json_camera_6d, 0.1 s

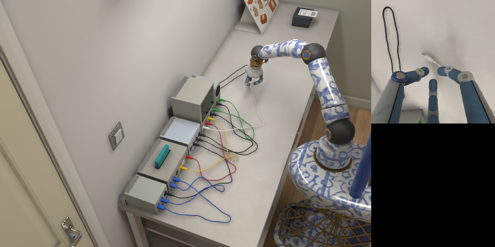R 357 -226 2157, 1 47 88, 24 86 -46, 21, tips 0 -18 147, 16 9 146, -16 9 146. Base. Camera 2287, -8 -70 -71
{"arm": {"position": [0.357, -0.226, 2.157], "rotation": [0.972, -0.211, 0.105, 0.236, 0.858, -0.457], "gripper": 0.021, "thumb": [0.000, -0.018, 0.147], "index": [0.016, 0.009, 0.146], "middle": [-0.016, 0.009, 0.146]}, "base": [0.000, 0.000, 0.000]}

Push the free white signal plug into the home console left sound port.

{"arm": {"position": [0.358, -0.225, 2.165], "rotation": [0.974, -0.201, 0.102, 0.226, 0.862, -0.453], "gripper": 0.021, "thumb": [0.000, -0.018, 0.146], "index": [0.016, 0.009, 0.147], "middle": [-0.016, 0.009, 0.146]}, "base": [0.000, 0.000, 0.000]}
